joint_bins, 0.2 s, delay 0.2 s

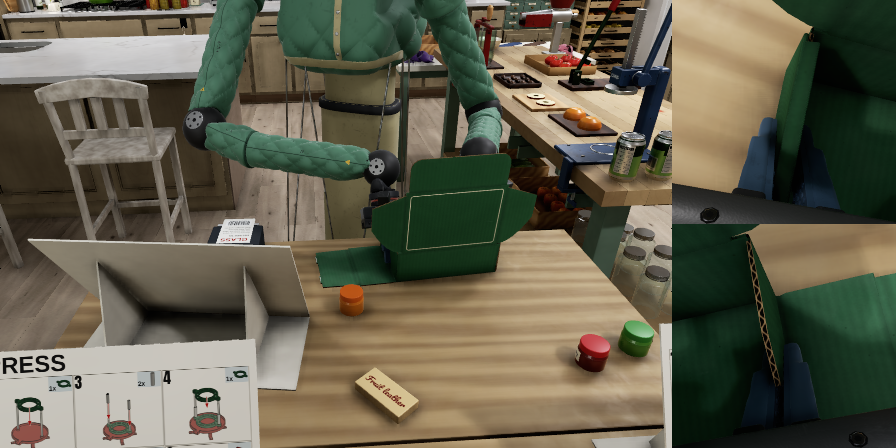R joints 42 2 -91 92 13 -73 64, 543 336 808, 45 28 -85, 53 -85 0, 3. L joints -30 17 20 125 12 -73 28, 424 530 821, 40 24 -88, 53 -85 1, 13. Torso joints 873. Base. Camera 1483 616 1449, -80 -35 -49, -40 92 -2

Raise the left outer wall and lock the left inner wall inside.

128 128 128 128 128 128 128 0 128 128 127 127 127 129 128 19 128 128 128 128
